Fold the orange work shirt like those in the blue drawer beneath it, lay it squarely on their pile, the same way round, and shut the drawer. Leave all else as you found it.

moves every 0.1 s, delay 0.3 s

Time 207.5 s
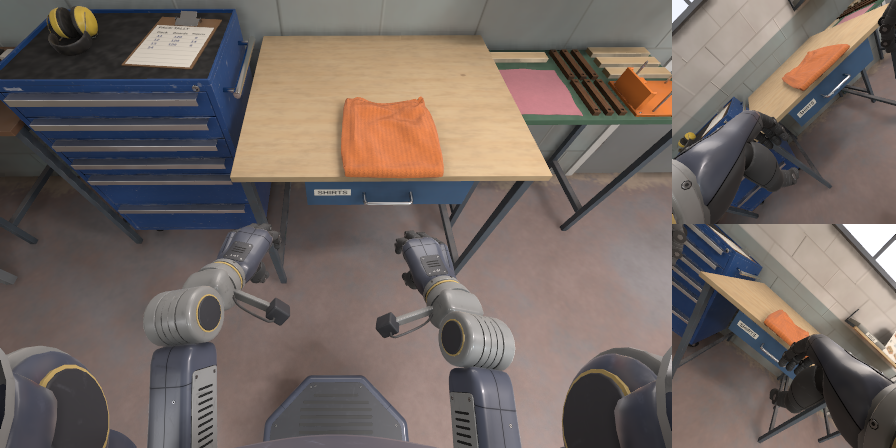C557 R537640314495593537487462592037t515521625i521573625m504573625r487573622l472575610e538614195 L470636314506596527478528406045t515484624i521423625m504423625r487422621l472420610e467621205 E500557

R502519534510503501500i500499500m500501500
R502521536511503501500m500498500
R502523537511503501500t500501500m500501500r500499500
R501524538511503501500t500506499i500498500m500499500
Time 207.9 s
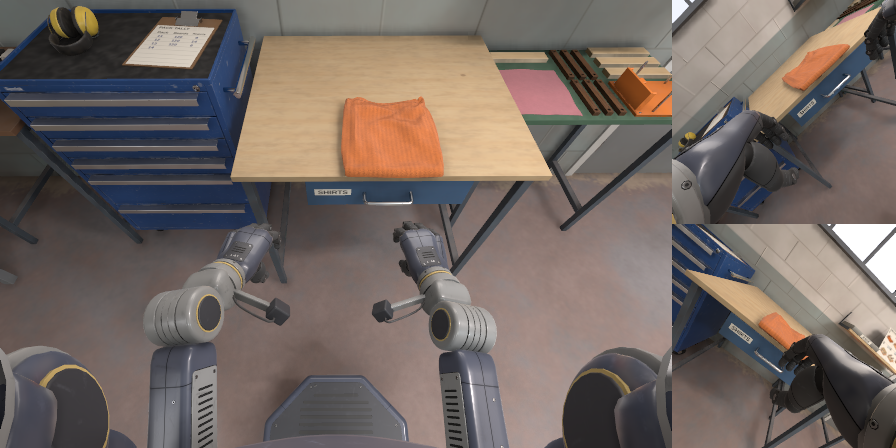C557 R537646325495589546490454588036t515522625i521572625m504573625r487573622l472575610e540618200 L470636314506596527478528406045t515484624i521423625m504423625r487422621l472420610e467621205 E500557

R501525540512504501500t500501500i501500500m500501500l500499500
R502527540512504501500t500504499i500498500m500499500
R501528539511503501500t500498500i500499500m500498500r500499500
R500527538511502501500
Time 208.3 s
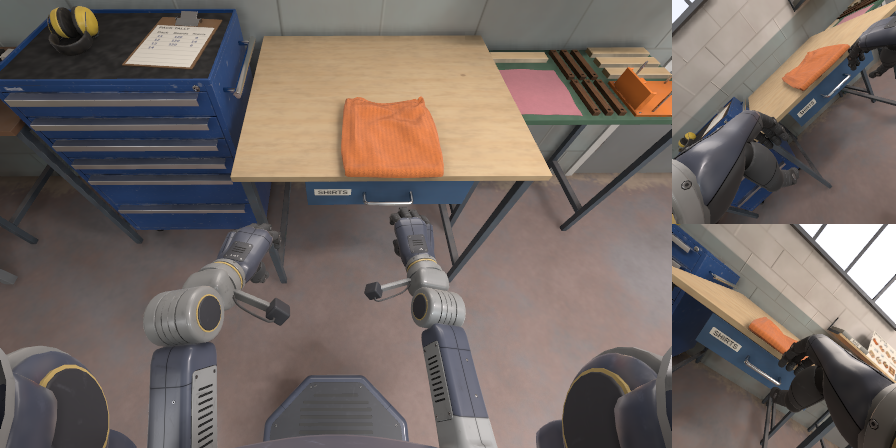C557 R538656343496580560495439579032t515525624i521571625m504573625r487572622l472574610e545626212 L470636314506596527478528406045t515484624i521423625m504423625r487422621l472420610e467621205 E500557

R500527536510501500500m500498500l500499500
R501527533509501500500t500499500
R502526530508501500500
R501524526507501500500
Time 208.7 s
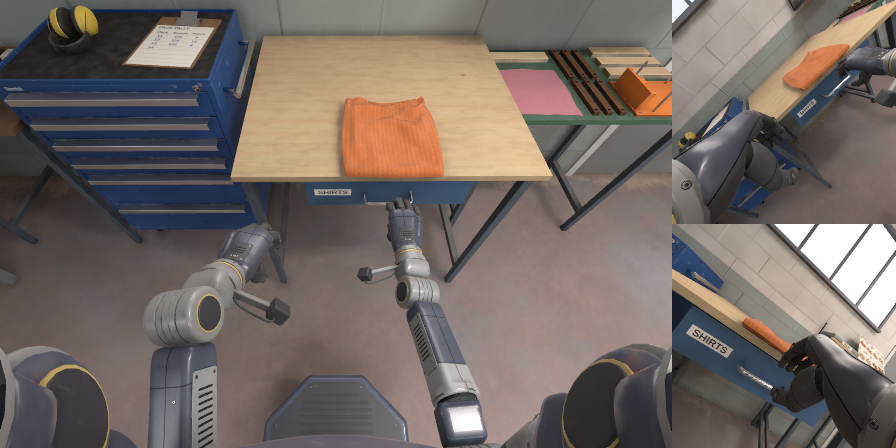C557 R538667361498568573499427568032t515524624i521570625m504571625r487571622l472574610e551632229 L470636314506596527478528406045t515484624i521423625m504423625r487422621l472420610e467621204 E500557

R501519522506502500500
R500510512
R500503503501500500500
hold
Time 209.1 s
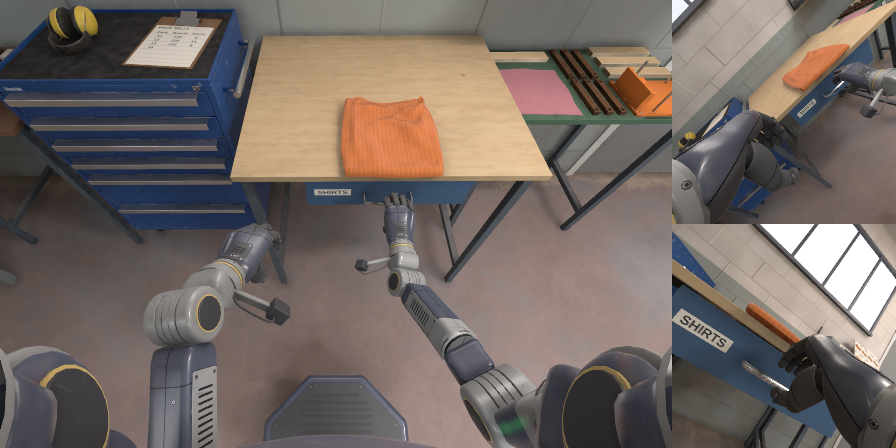C557 R539678374499559581500419559032t515523624i521570625m504570625r487571622l472573610e564632252 L470636314506596527478528406045t515484624i521423625m504423625r487422621l472420610e467621204 E500557

hold
R500504506m500501500r500499500l500499500
R500509513t500505500i500497500m500499500
R499510516t500502500i500499500r500499500
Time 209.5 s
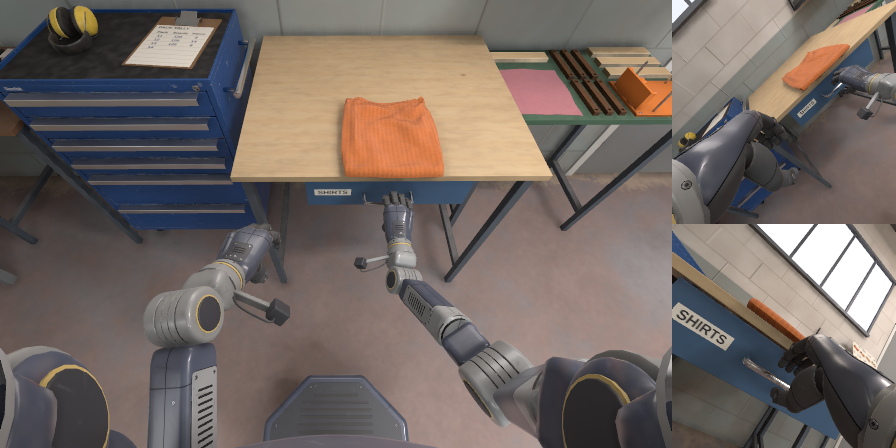C557 R539680376499557582500418557032t515523624i521570625m504570625r487571622l472573610e565630260 L470636314506596527478528406045t515484624i521423625m504423625r487422621l472420610e467621204 E500557

R500509514t501508499i500496499m500498500
R500504508t500499500i500501500
hold
hold
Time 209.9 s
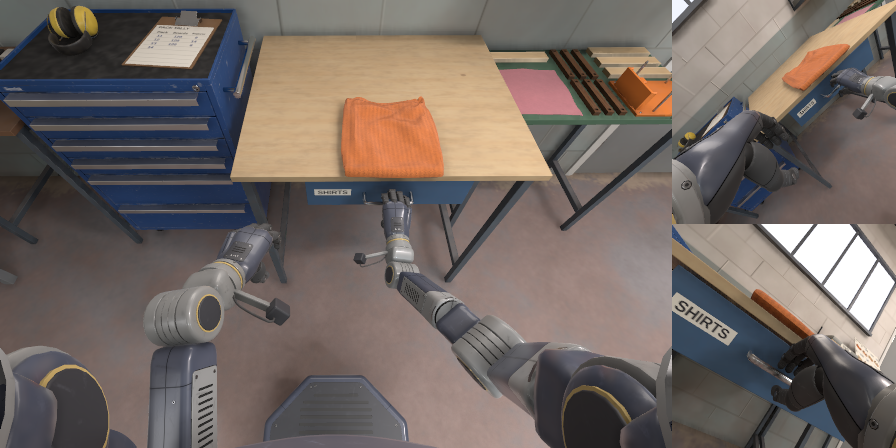C557 R539684382499557582500418557028t515526624i521568625m504570625r487570622l472572610e563628269 L470636314506596527478528406045t515484624i521423625m504423625r487422621l472420610e467621204 E500557

Rt500502500i500497500m500497500r500496500l500496500
Ri500495500m500496500r500495500l500495500
Rt500503500m500496500r500495500l500494500
Rt500503500i500495500m500496500r500495500l500494500
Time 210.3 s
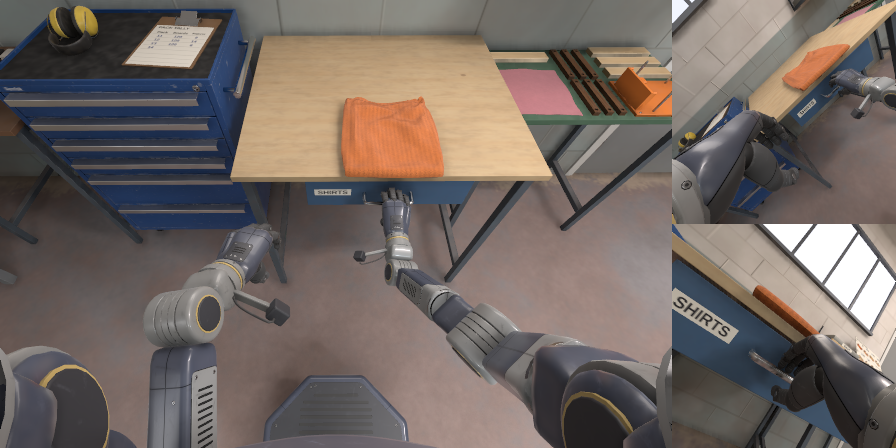C557 R539684383499557582500418557028t515526624i521569625m504569625r487570622l472572610e561626273 L470636314506596527478528406045t515484624i521423625m504423625r487422621l472420610e467621204 E500557

Ri500495500m500496500r500495500l501494500
Rt500503500i500495500m500496500r500495500l501494500
Rt500503500i500495500m500496500r500495500l500494500
Rt500503500i500495500m500496500r500495500l500494500
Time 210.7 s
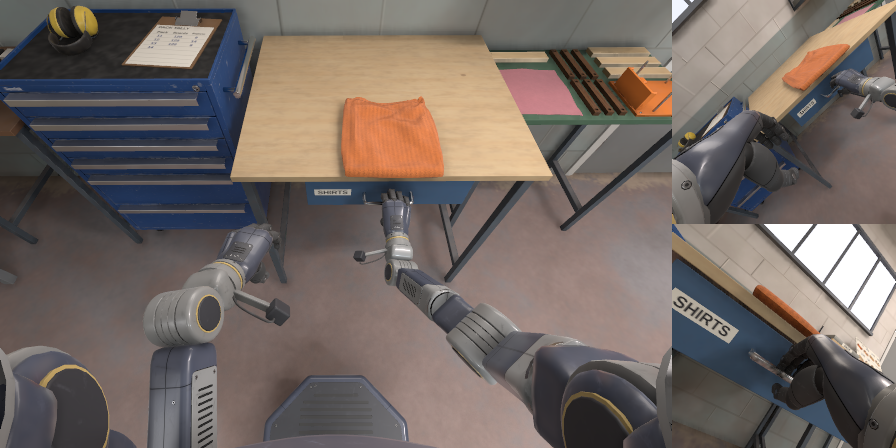C557 R539684383500557582500418557019t515530624i521563625m504563625r487563622l472564610e561626273 L470636314506596527478528406045t515484624i521423625m504423625r487422621l472420610e467621204 E500557

Rt500503500i500495500m500496500r500499500
R500500499t499503500i500495500m500496500l500500499
Rt499504500i500494499m500496500
Rt500504500i500499499m500495500
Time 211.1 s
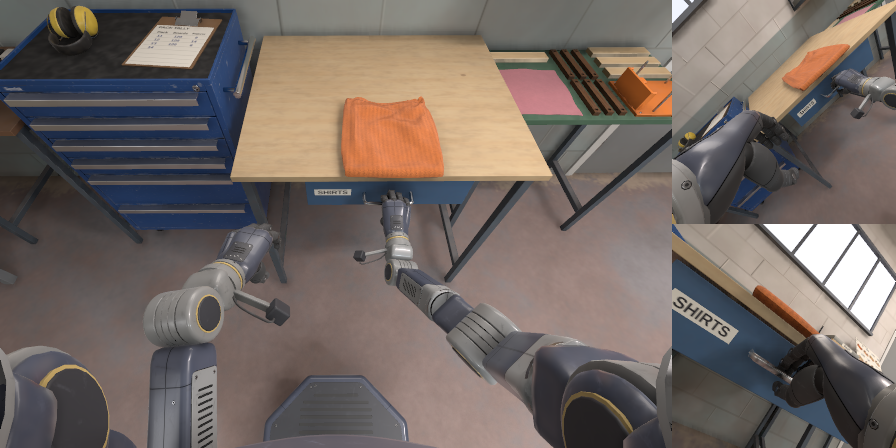C557 R539684383500557582500418557010t516533624i521556626m504558625r487558622l472558610e561626273 L470636314506596527478528406045t515484624i521423625m504423625r487422621l472420610e467621204 E500557

Rt500504500m500495500
Rt500504500m500498500
Rt500504501m500501500
Rt500499500m500499499r500499500
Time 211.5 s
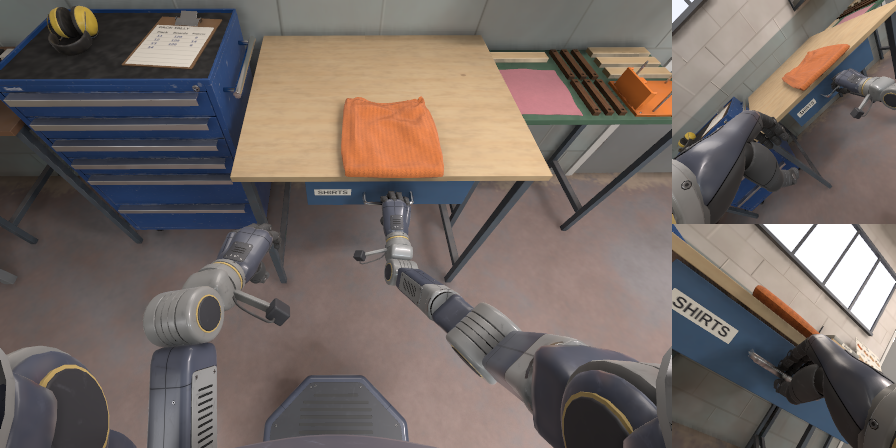C557 R539684383500557582500418557002t515537624i521555626m504554626r487558622l472558609e561626273 L470636314506596527478528406045t515484624i521423625m504423625r487422621l472420610e467621204 E500557

Rt501512495i499492497m500494497r500497499
Rt503525487i499486494m500490495r501496498l501499500
Rt505533482i498481491m501488494r501494498l501498500
Rt504530484m501490495l501497499
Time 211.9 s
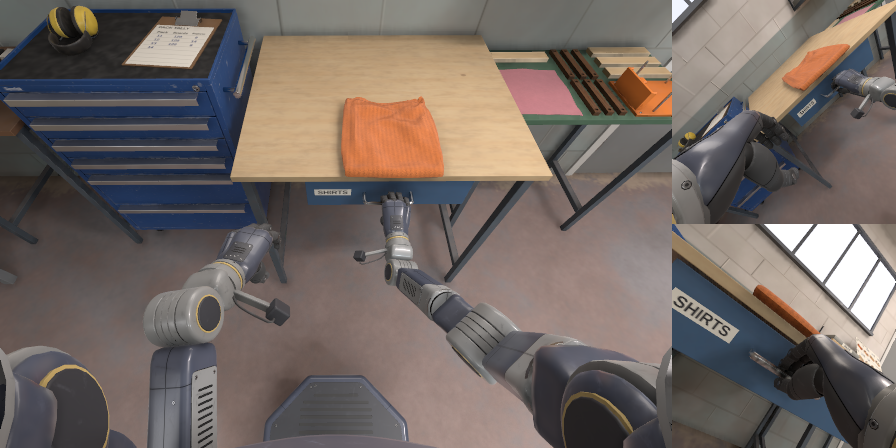C557 R539684383500557582500418557001t515539625i521556625m504554626r487558622l472559609e561626273 L470636314506596527478528406045t515484624i521423625m504423625r487422621l472420610e467621204 E500557

Rl500496499
R499497495
R499497488m501493496
R499498480r500496498l500496499
